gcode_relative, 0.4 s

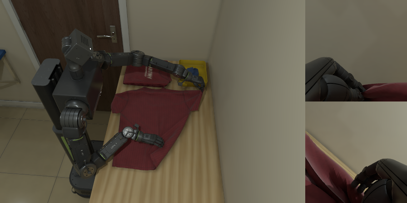R 479 -111 32, 57 -6 -82, 81 -9 58, 37, tips 13 15 104, 18 64 106, 3 64 105, -11 65 102, -23 66 91. L 736 263 133, 45 -8 -89, -88 15 -45, 0, tips 12 -41 104, 19 -44 106, 4 -37 105, -11 -38 102, -23 -40 92. Base. Camera 495 -840 1265, -5 65 -76, 100 8 1

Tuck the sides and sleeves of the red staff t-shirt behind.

T1 G91 G1 X-1.3 Y-2.6 Z0.1 A0.0 B0.0 C0.0 S36.0
T1 M100 (index) 0.0 -1.5 0.0
T1 M100 (middle) 0.0 -1.5 0.0
T1 M100 (ring) -0.2 -1.6 -0.6
T1 M100 (little) 0.2 -1.3 -0.2
